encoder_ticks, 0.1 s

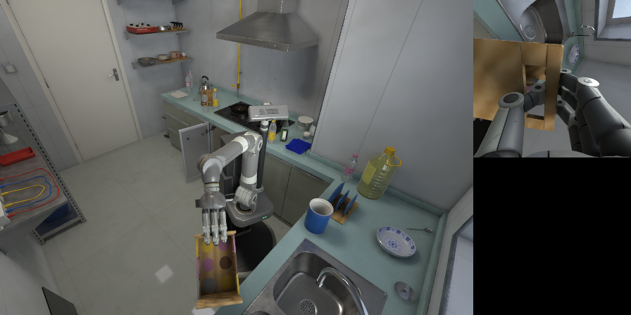R joints 57 -9 4 90 14 71 -65, 485 -343 1126, 74 -19 -65, 63 -16 76, 0, tips 0 -10 174, 30 -4 175, 0 7 179, -30 -6 174. Torso joints 437. Base. Camera 959 -483 1859, -74 33 -59, 40 92 2
2699,1951,2090,3077,2210,2859,1303,0,0,-10,174,30,-4,175,0,7,179,-30,-6,174,437,0,0,2048

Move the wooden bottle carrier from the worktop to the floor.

2701,1953,2092,3058,2201,2874,1308,0,0,12,161,30,-7,174,0,-10,171,-30,-9,173,417,0,0,2048
